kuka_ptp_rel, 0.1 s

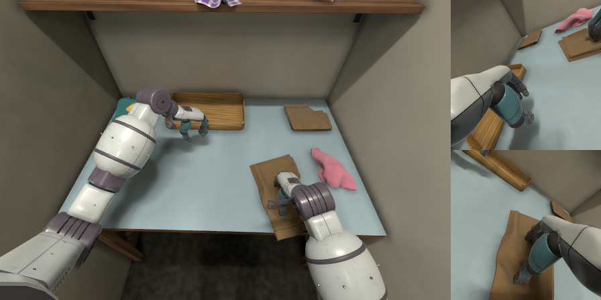R joints 0 19 -14 127 3 -76 22, 482 -174 824, 1 0 -100, 100 2 1, 95, tips 21 1 156, 30 114 156, 6 119 155. L joints 36 26 -19 96 49 -78 -25, 699 176 902, 0 0 -100, -68 74 0, 45, tips 21 -26 153, 30 -91 155, 6 -91 155. Torso joints 555. Base. Camera 122 6 1529, 63 5 -78, 8 -100 0

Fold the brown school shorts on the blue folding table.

R: PTP_REL {A1 -0.40, A2 -0.02, A3 -0.07, A4 0.23, A5 -0.67, A6 0.83, A7 0.10}
R: GRIP(100.7)
R: SET_thumb({thumb_x -0.4, thumb_y -1.9, thumb_z -0.1})
R: SET_index({index_x 0.0, index_y 1.1, index_z 0.0})
R: SET_middle({middle_x 0.0, middle_y 1.6, middle_z -0.5})
L: GRIP(44.7)
